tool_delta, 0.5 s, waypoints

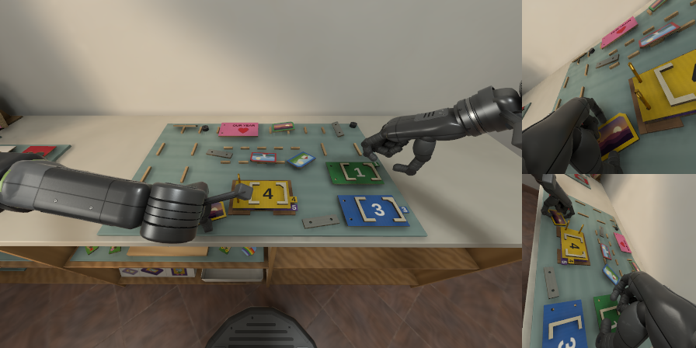R 266 275 265, 0 100 -1, -76 0 64, 18, tips 17 24 106, 17 70 108, 6 44 74, -10 40 66, -21 39 59. L -139 407 223, 0 100 0, 33 0 -94, 30, tips 16 -16 108, 16 -78 108, 7 -44 66, -10 -41 58, -22 -40 52. Base. Head 0 36. Camera 420, 0 75 66, 100 0 0

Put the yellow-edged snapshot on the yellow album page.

R500500500500500498501t500500500i500499500m500500500r500500500l500500500 L520500441500500500485t499498500i500504499m500500499r500500500l500500500 B500501500 E500498
